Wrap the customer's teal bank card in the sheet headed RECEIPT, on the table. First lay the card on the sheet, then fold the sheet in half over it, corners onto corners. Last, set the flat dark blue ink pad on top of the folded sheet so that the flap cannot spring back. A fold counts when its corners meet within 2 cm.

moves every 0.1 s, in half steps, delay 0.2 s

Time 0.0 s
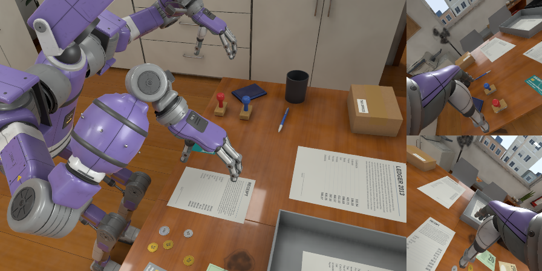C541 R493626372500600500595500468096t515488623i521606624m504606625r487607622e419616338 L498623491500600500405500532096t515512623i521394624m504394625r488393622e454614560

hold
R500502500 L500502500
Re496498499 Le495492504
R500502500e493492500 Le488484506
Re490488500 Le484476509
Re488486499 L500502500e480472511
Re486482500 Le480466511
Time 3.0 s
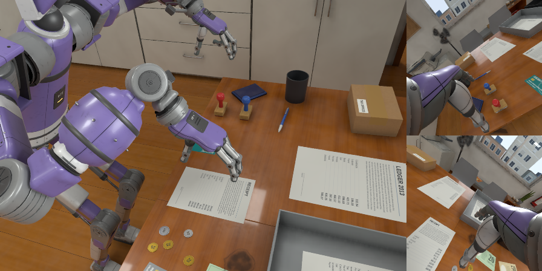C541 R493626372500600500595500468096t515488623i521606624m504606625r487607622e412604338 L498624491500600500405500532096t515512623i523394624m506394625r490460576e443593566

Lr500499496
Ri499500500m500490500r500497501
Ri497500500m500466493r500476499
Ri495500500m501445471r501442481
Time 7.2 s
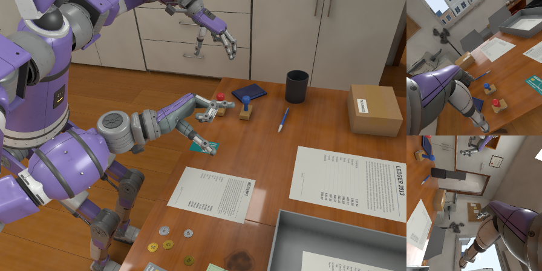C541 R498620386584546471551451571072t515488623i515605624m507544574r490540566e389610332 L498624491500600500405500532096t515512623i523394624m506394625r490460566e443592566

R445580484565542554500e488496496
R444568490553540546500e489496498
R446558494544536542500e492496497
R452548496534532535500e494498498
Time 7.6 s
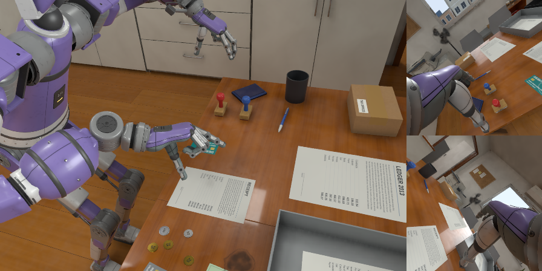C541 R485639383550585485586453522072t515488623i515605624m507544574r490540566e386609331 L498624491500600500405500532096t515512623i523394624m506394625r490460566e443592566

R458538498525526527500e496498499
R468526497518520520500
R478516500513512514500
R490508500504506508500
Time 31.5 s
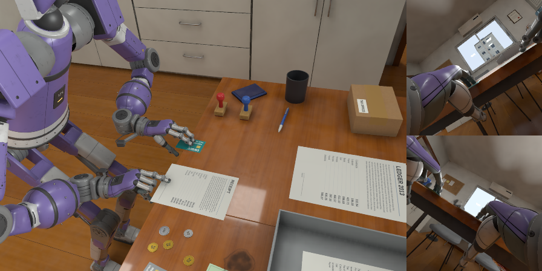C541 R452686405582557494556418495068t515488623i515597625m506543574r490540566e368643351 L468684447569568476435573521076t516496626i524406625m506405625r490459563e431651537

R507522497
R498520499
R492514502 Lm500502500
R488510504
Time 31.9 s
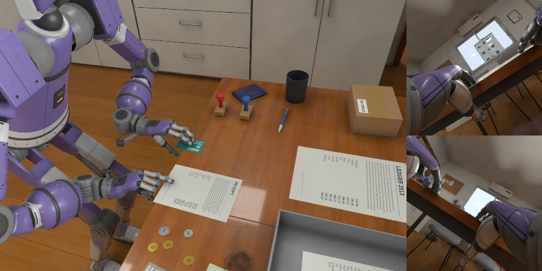C541 R454687405583556494555417495070t515488623i515603624m506543574r490540566e369644351 L468684447569568476435573521075t516495626i524406626m506405625r490459563e431651537

R485508504
R489508502
R494508501
hold
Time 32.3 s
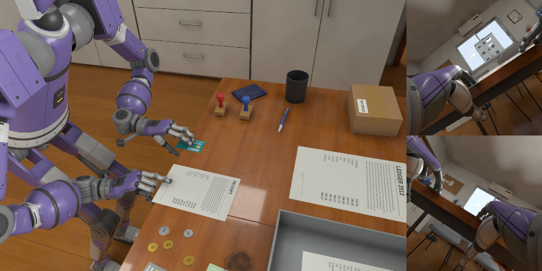C541 R452688405583556494556417495071t515488623i515605623m506543574r490540566e368644352 L468684447569568476435573521074t516495626i524406626m506405625r490459563e431651537

Ri501486504
hold
hold
hold
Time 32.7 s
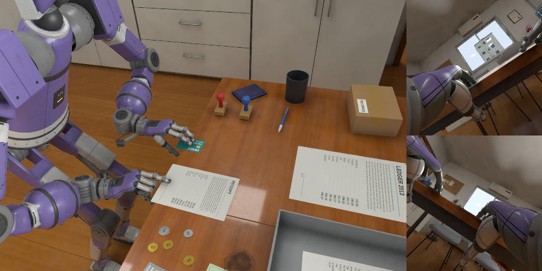C541 R452688405583556494556417495072t515488623i515605624m506543574r490540566e368644352 L468684447569568476435573521074t516495626i524406626m506405625r490459563e431651537

Ri502486503
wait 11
Ri501486504
hold
hold
hold
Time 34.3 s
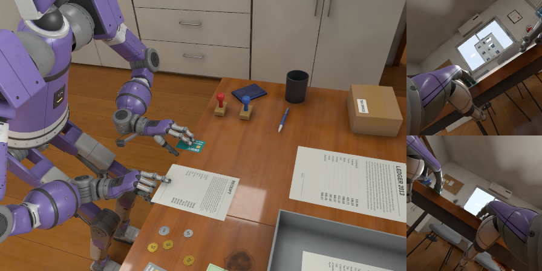C541 R452688405583556494556417495072t515488623i515605624m506543574r490540566e368644352 L468684447569568476435573521074t516495626i524406626m506405625r490459563e431651537

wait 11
Ri500486503
hold
hold
hold
hold
hold
Ri501486503
hold
hold
hold
Ri502486504
hold
hold
hold
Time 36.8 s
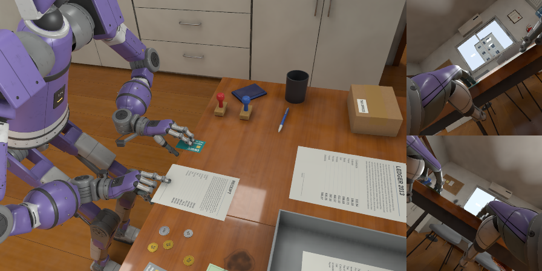C541 R452688405583556494556417495072t515488623i515605624m506543574r490540566e368644352 L468684447569568476435573521074t516495626i524406626m506405625r490459563e431651537

hold
hold
hold
hold
Ri501486503
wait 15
Ri500486503
hold
hold
hold
Ri501486504
hold
hold
hold
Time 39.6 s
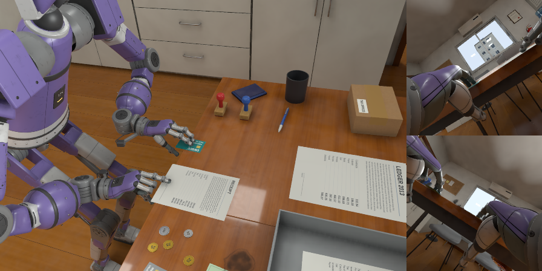C541 R452688405583556494556417495072t515488623i515605624m506543574r490540566e368644352 L468684447569568476435573521074t516495626i524406626m506405625r490459563e431651537

R493504503 L502496501r500499498
R488502504t500503501i501483504 L503490499e509494501
R492496504502500504500 L503488499r500499497
R498490503503502502500i500489503 L503490499t500499499m500501500
R501490503504504501500i500495501 L501492498t500498499i500502499m500502500r500500498
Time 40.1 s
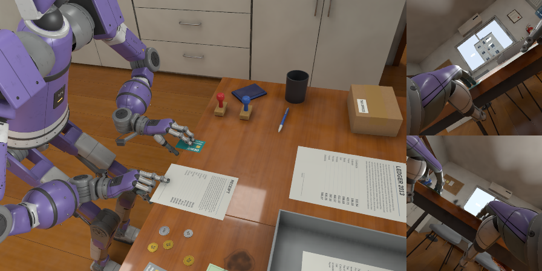C541 R450687406583556494556417495069t515489623i515603625m506543574r490540566e367644352 L468682447569568477435573521072t516495626i524410626m506407625r490458561e432650537

R503490502506504502500t500505501i500495501m500500499r500500499 L500494500r500500498
R506490502506502502500t500509502i500492501m501500497r500500497 L500494500t499503499m500505500r500502507
R504492501504502501500 L500494500t499498499i500505500m500509500
R503494502504502498500t500500499i500503499m500500502r500500501 L498494499t499492499i500511500m500512500
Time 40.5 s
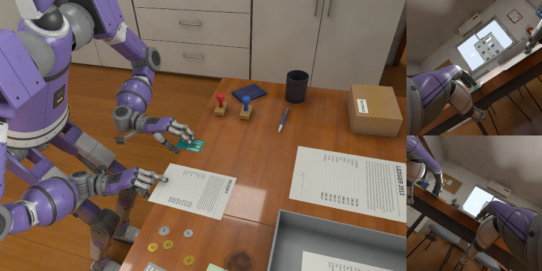C541 R451685407582557494556418491061t515493625i515595626m506543573r490540566e367644352 L468681447569569477435573522068t516493625i524413625m506409625r490458558e432650537

R503494502506502499500t500503499i500502499 L498496499t500489500i500512500m500512500
R504492501506504499500 L500496500t500488500i500506500m500511500
R504494501506504499500t500505499i500496499 L500494500t500489500i500505500m500505500
R503494502506502499500t500504500i500498500 L500494500t500492500i500505500m500505500
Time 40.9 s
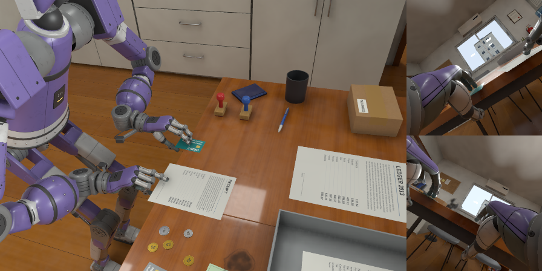C541 R452683407582557495556418487055t515499625i515594626m506543574r490540566e367644352 L468680447569569477435573522048t515486624i524424625m506422625r490460566e432650537

R504494501504502501500t500505500i500496500e508500498 L500496500t500496500m500505500
R504494501504504501500t500506500i500496500 L500496500t500497500i500505500
R504494501506504499500i500494500 L500494500t500497500i500505500m500505500
R504494501506502499500t500504500i500491500 L500494500t500496500i500505500m500505500
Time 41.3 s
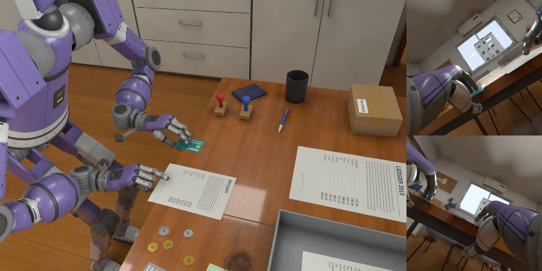C541 R453682407582556495555418483047t515505624i515590626m506543575r490540566e368645353 L468678447569569477435573522033t515477624i524429625m506430625r490460566e432649537

R503494499504502498500t500504500i500495500 L500494500t500494500i500505500m500505500
R504494498504504498500t500504500 L503494499t500496500i500505500m500505500
R504494501506504499500t500506500i500496500 L504496498t500494500i500505500m500505500
R504494501504502501500t500509500 L504496498i500505500m500505500
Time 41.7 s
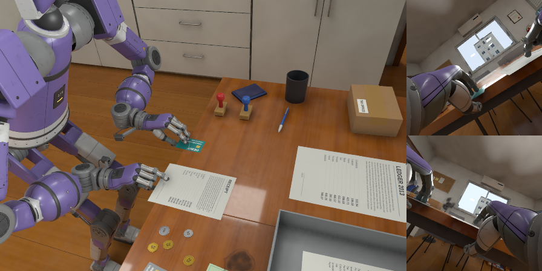C541 R453681407583556495553418478038t515510624i515582626m506543575r490540566e368645353 L468677447569569477435573522022t515472624i524435625m506435625r490460566e432649538

R504494501504502501500t500505500i500494500 L503496499t500496500i500505500m500505500
R506494499506502499500t500504500i500495500 Lt500496500i500505500m500505500
R504494501506502499500t500505500i500494500 Lt500496500i500505500m500505500
R504494498503502499500t500508500i500494500 Lt500500499i500505500m500501500
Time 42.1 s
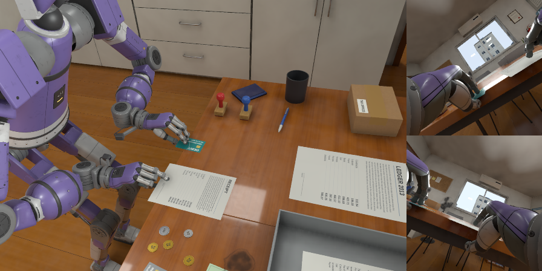C541 R454679407583556496553419474028t515517624i515577626m506543575r490540566e368646354 L469676447569569477435573522011t515467624i524441625m506442626r490460566e432649538

R504496498t500504500i500494500 Li500506500m500500499
Rt500504500i500495500 Lt500494498i499502499m500504498
Rt500501500i500496499m500500499 Lt501489498i499503498m500505498r500499498
Rt500507499i500492498m500500498r500500498 Lt501484496i498504497m500507497r500500497
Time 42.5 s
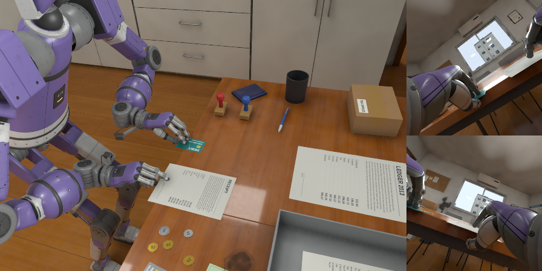C541 R455678407583555496552419472018t515524624i516570626m506543575r490540566e368646354 L469676447569568476435573521009t515468624i524445626m506443625r490460566e432649538

Rt499500500i500499500m500500499r500499500 Lt501486496r500500497
R500498500t500503499i500496499m500500499r500500499 Lt501488496r500500497
R501496498t500502501i500500501m500500501r500500501 Lt501489497m499509497r500500497
R504496498t500503499i500498499m500501500r500501500 Lm499509496r500500497
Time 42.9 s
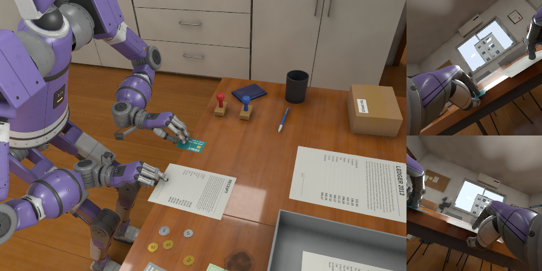C541 R455678407583555496552419472013t515527624i516565625m506543573r490540565e368646354 L469676447569568476435573521005t515464624i523445625m507443626r490460563e432649538

R504494498t500500501i499501500m500500501r500500501
R504494498t500504500i500496500 Lr500499497
R504494498i500498501
R504494498t500505500i500497501
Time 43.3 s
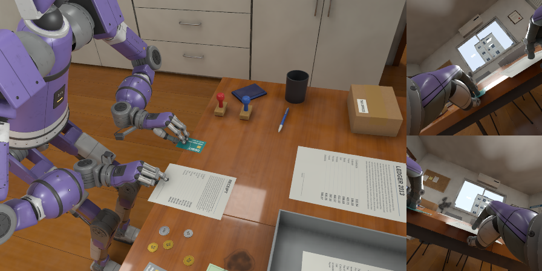C541 R456677406583555496552419472010t515529624i515564625m506544574r490540566e369645353 L469676447569568476435573521005t515464624i523446625m506443626r490460560e432649538

R504496498t500505500i500496500 Lr500499498
R504498498i500494500
Rt500505500i501494500
Rt500505500i501494500 Li500503499r500499499
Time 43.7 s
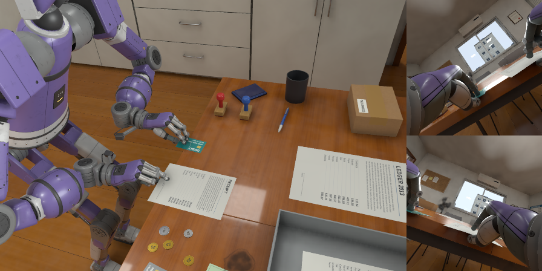C541 R457676406583555496552419472002t515535624i516560626m506543574r490540566e369645353 L469676447569568476436573521005t515464624i523446625m506443626r490458557e432649538

R500502500i501494500
Rt500505500i501494499
R500502500t500505500i501494499
Rt500506499i501494498
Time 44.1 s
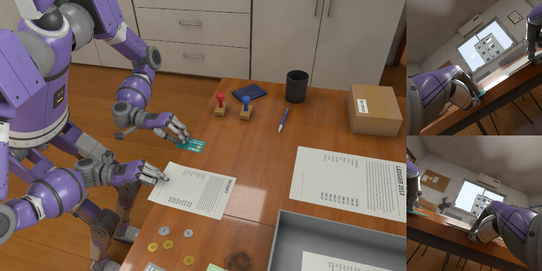C541 R457676406583555496552419472000t516539625i517553626m506543574r490540566e369645353 L469676447569568476436573521005t515464624i524446625m506443626r490457556e432649538

Rt499504499i500496499
Rt500508497i501493498m500500498r500500498
Ri501493498m500500497r500500497 L503500499
Rm500500497 L503488499501500506500
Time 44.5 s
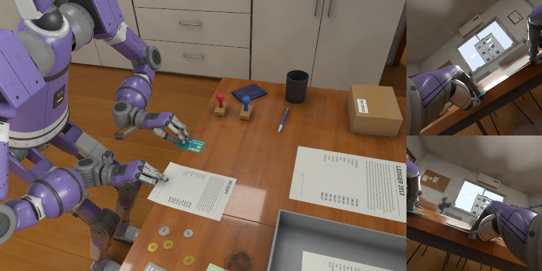C541 R457676406583555496552419472000t515540625i517553626m506543574r490540566e369645353 L469676447570568476436573521005t515464624i524446625m506443625r490457556e432649538

R497500501m500500497r500500497 L507474497502500508500
R496500502m500500497r500500497 L520462492502502508500t500490497m500509496
R493498503m500500497 L536454486504506508500e539480500
Rr500501498 L551446479507522517500t499493498i499503499e563454514
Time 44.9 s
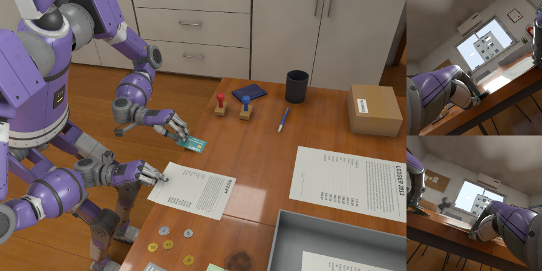C541 R456676406583555496552419472000t515539625i517552626m506543569r490540562e369645353 L471671446567571477433571522000t516461624i524446625m506446624r490457556e434648538

R496498502 L557442474512538528500i499503499e578428527
R496498502 L554442464517548531500i499504499m499503499e587410526
R494498501 L543446459518554530500t500493498e583404514
L521452456519558525500e571410506
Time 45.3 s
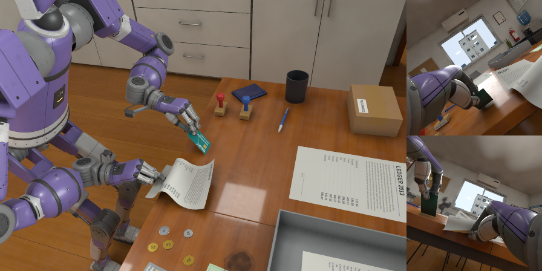C541 R455676407583555496552419472000t515539625i517552626m506543568r490541560e368645353 L481660440547583470430556545000t515460624i523447625m506449623r490457556e450635541

L497462454518560520500e559420495
L494472445513562514500m500505498e554432481
L501486435507562507500e552444468
L512498426499562502500
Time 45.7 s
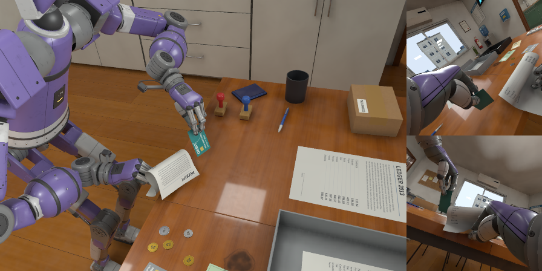C541 R455675407583555496552419472000t515539625i517552626m506543568r490541560e368645353 L481652429521592467451539578000t515460624i523447625m506449624r490457556e464618540

L521504424491558499500
L521508442487542498500
L517510461488528499500
L512510469488522499500
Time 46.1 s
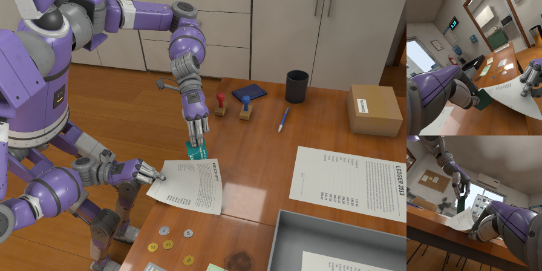C541 R455676407583555496552419472000t515539625i517552626m506543568r490541560e368645353 L484652414506591458486542590000t515460624i523447625m506449624r490457556e473608530

L507508468490520500500t499492497i500504499
L509510470490516500500e539384422
L521510473488514499500e529384401
L526518459483526500500e521430378
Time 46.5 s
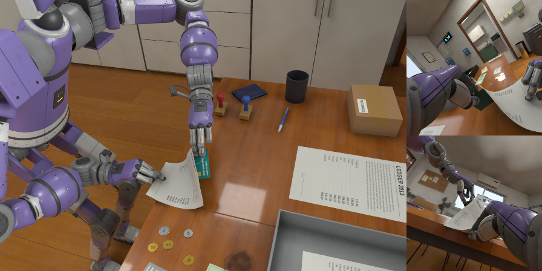C541 R455676407583555496552419472000t515539625i517552626m506543568r490541560e368645353 L485653407500587451499549587000t515460624i524447625m506449624r490457556e481590518

L529524444476538500500e512496380
L518528442475540505500e506556400
L512526450477536506500e497578423
L507514473486520503500e496554461
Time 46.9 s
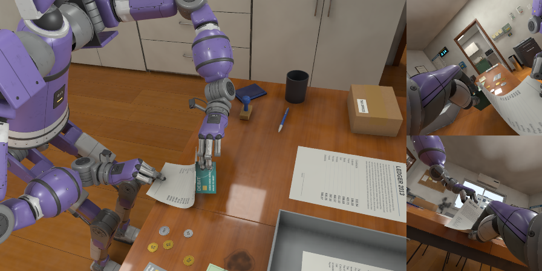C541 R455676407583555496552419472000t515539625i517552626m506543568r490541560e368645353 L490658396485578439518563576000t515460624i524448625m506449624r490457556e484587493

L503506492
hold
hold
hold
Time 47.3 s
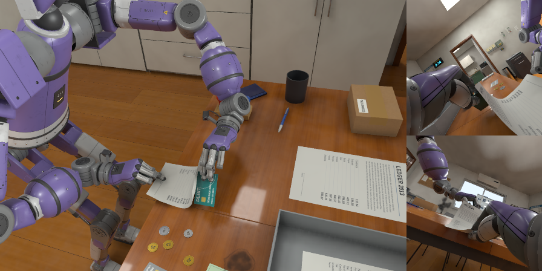C541 R455675407583555496552419472000t515539625i517552626m506543568r490541560e368645353 L490659392479574436524567570000t515460624i524448625m506449624r490457556e483594488

hold
hold
hold
hold
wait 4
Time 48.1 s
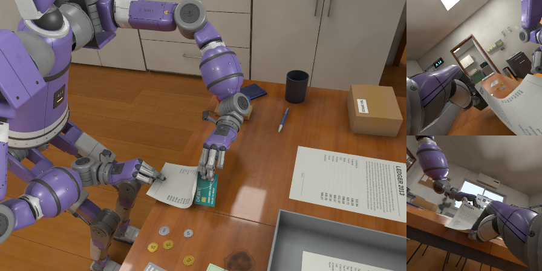C541 R455676407583555496552419472000t516539625i517552626m506543568r490541560e368645353 L491659392479574436524567570000t515460624i524448625m506449624r490457556e483594488

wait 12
Li499505498m500504498
L503498499
L515492496e499504497
L526484491e499510497
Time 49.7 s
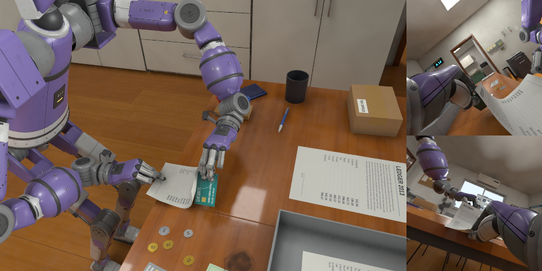C541 R455676407583555496552419472000t515539625i517552626m506543568r490541560e368645353 L491659392479574436524567570000t515460624i524448625m506449624r490457556e483594488

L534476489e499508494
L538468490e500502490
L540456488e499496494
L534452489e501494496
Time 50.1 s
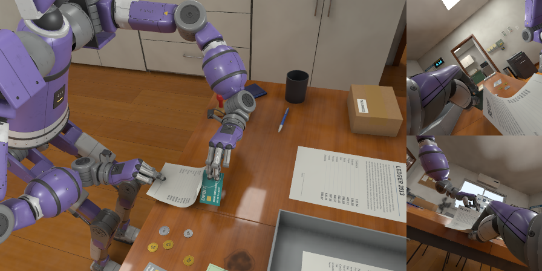C541 R455675407583555496552419472000t515539625i517552626m506543568r490541560e368645353 L496655391479574436524567570000t515460624i524448625m506449624r490457556e483595487

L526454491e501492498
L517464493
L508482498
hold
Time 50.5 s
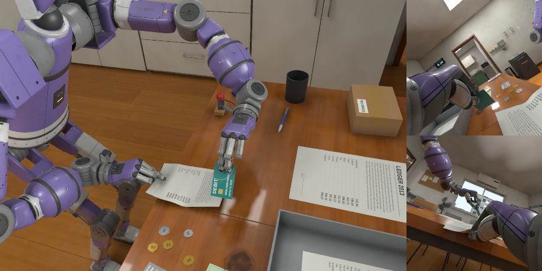C541 R455676407583555496552419472000t515539625i517552626m506543568r490541560e368645353 L503646388479574436524567570000t515460624i524448625m506449624r490457556e483593486

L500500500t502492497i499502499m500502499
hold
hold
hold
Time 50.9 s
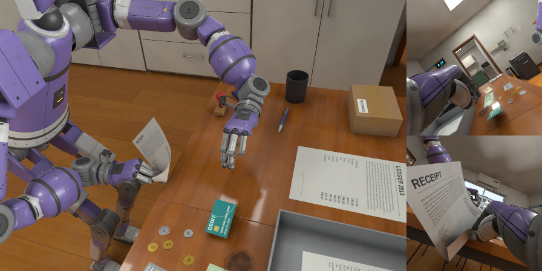C541 R455676407583555496552419472000t515539625i517552626m506543568r490541560e368645353 L504644388479574436524567570000t514458623i523450624m506450624r490457556e483593486

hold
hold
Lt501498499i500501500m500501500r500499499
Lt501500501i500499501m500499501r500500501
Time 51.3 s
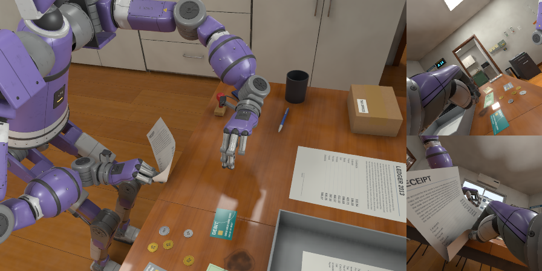C541 R455676407583555496552419472000t515539625i517552626m506543568r490541560e368645353 L504644388479574436524567570000t515458623i523450624m506449624r490457556e483593486

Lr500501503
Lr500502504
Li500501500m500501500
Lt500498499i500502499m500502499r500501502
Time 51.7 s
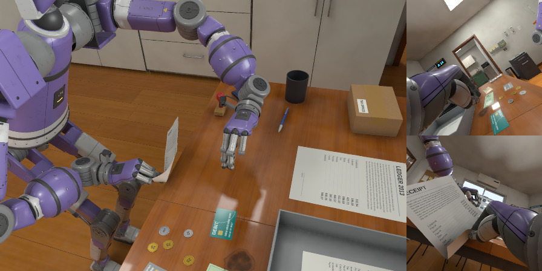C541 R455676407583555496552419472000t515539625i517552626m506543568r490541560e368645353 L504644388479574436524567570000t515459624i524448625m506448625r490458557e483593486

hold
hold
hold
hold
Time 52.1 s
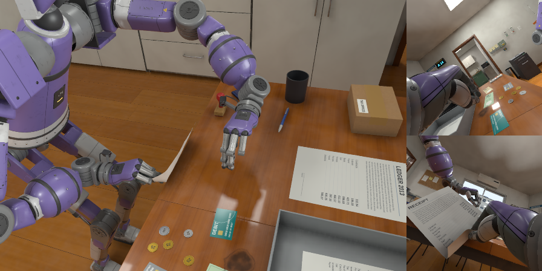C541 R455676407583555496552419472000t515539625i517552626m506543568r490541560e368645353 L504644388479574436524567570000t515459624i524449625m507449624r490459560e483593486

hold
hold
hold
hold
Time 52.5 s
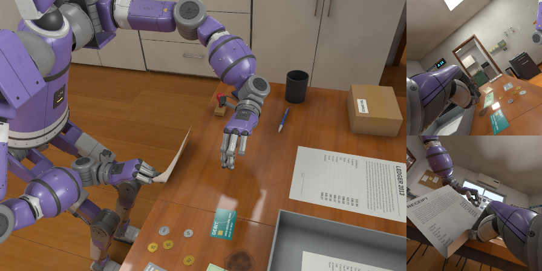C541 R455676407583555496552419472000t515539625i517552626m506543568r490541560e368645353 L504644388479574436524567570000t515459624i524449625m507449624r490459560e483593486

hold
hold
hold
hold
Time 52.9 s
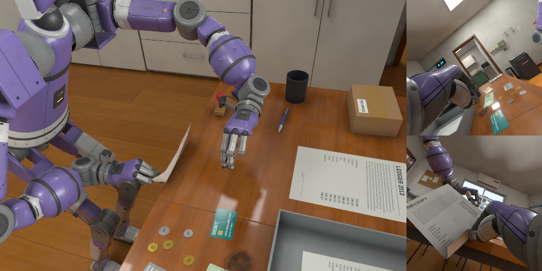C541 R455676407583555496552419472000t515539625i517552626m506543568r490541560e368645353 L504644388479574436524567570000t515459624i524449625m507449624r490459560e483593486

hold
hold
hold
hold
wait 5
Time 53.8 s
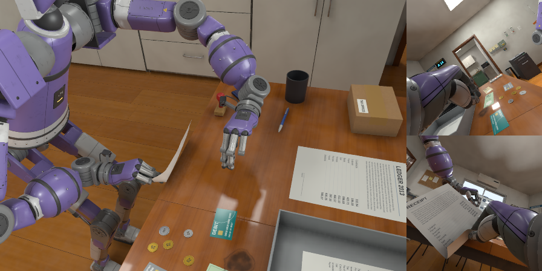C541 R455676407583555496552419472000t515539625i517552626m506543568r490541560e368645353 L504644388479574436524567570000t515459624i524449625m507449624r490459560e483593486

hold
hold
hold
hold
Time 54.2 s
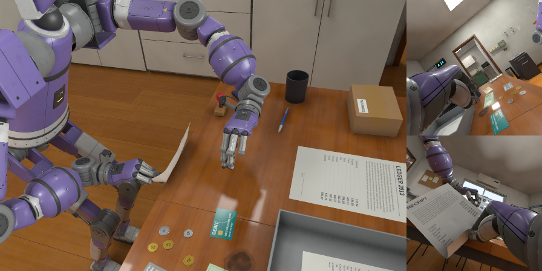C541 R455676407583555496552419472000t515539625i517552626m506543568r490541560e368645353 L504644388479574436524567570000t515459624i524449625m507449624r490459560e483593486

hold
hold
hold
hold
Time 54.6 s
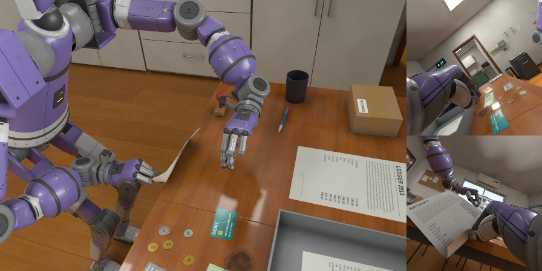C541 R455676407583555496552419472000t515539625i517552626m506543568r490541560e368645353 L504644388479574436524567570000t515459624i524449625m507449624r490459560e483593486

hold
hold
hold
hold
